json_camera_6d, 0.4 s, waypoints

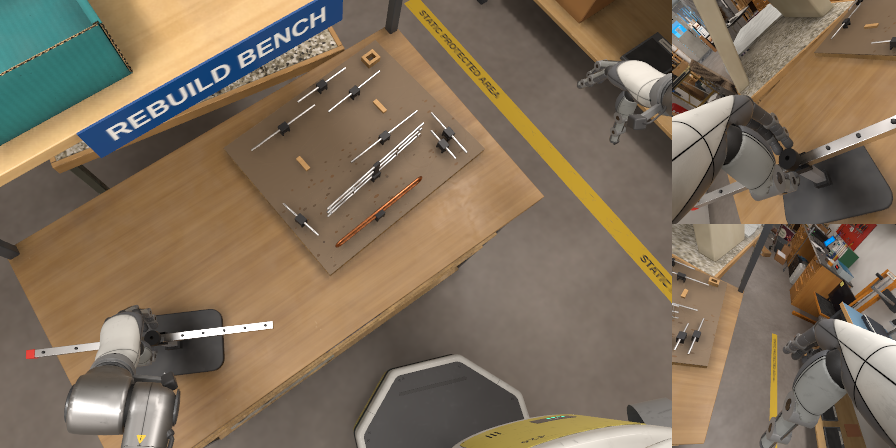R 492 -213 932, 0 30 95, -23 -93 30, 104, tips 9 -10 133, 25 112 135, 7 113 135, -11 113 131. L -341 211 916, 0 32 95, 29 91 -30, 32, tips 15 -27 134, 25 -75 136, 7 -75 135, -11 -44 71. Base. Camera 1098, 0 -30 -95
{"right": {"position": [0.492, -0.213, 0.932], "rotation": [-0.974, 0.214, -0.070, -0.225, -0.928, 0.296], "gripper": 0.104, "thumb": [0.009, -0.010, 0.133], "index": [0.025, 0.112, 0.135], "middle": [0.007, 0.113, 0.135], "ring": [-0.011, 0.113, 0.131]}, "left": {"position": [-0.341, 0.211, 0.916], "rotation": [0.956, -0.280, 0.089, 0.294, 0.907, -0.303], "gripper": 0.032, "thumb": [0.015, -0.027, 0.134], "index": [0.025, -0.075, 0.136], "middle": [0.007, -0.075, 0.135], "ring": [-0.011, -0.044, 0.071]}, "base": [0.000, 0.000, 0.000]}

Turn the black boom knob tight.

{"right": {"position": [0.492, -0.213, 0.932], "rotation": [-0.974, 0.214, -0.070, -0.225, -0.929, 0.295], "gripper": 0.104, "thumb": [0.009, -0.010, 0.133], "index": [0.025, 0.112, 0.135], "middle": [0.007, 0.113, 0.135], "ring": [-0.011, 0.113, 0.131]}, "left": {"position": [-0.339, 0.210, 0.916], "rotation": [0.524, -0.809, 0.267, 0.852, 0.500, -0.158], "gripper": 0.032, "thumb": [0.014, -0.026, 0.134], "index": [0.025, -0.075, 0.136], "middle": [0.007, -0.075, 0.135], "ring": [-0.011, -0.044, 0.072]}, "base": [0.000, 0.000, 0.000]}
